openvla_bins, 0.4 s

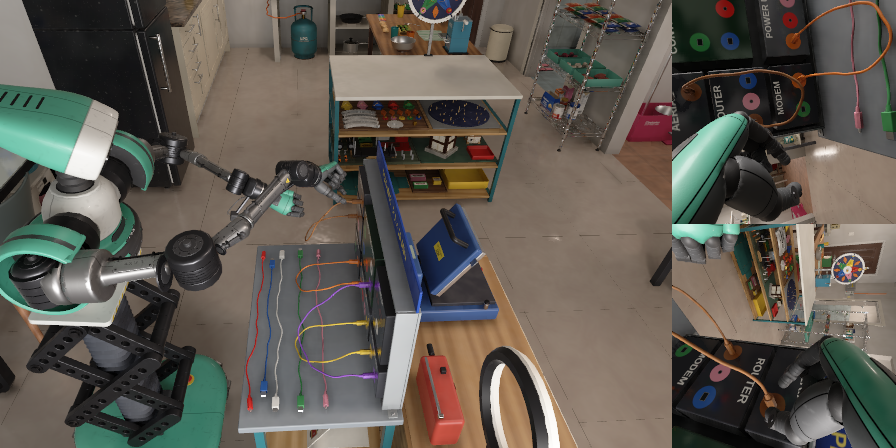R 18 -80 1279, 70 55 46, -1 -63 78, 14, tips 17 27 124, 15 68 125, 7 45 64, -10 41 59, -22 40 54. L -126 -43 1477, 48 14 87, -77 -40 49, 11, tips 16 -28 124, 16 -66 125, 6 -43 74, -10 -40 65, -21 -39 59. Base. Camera 1840, 2 -78 -62

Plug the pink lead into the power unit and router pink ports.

75 128 80 128 156 148 9 128 139 126 129 120 127 128 127 133 128 128 131 129 127 132 105 142 130 128 115 116 28 128 128 129 128 127 129 128 128 128 128 128 128 128 128 129 128 128 128
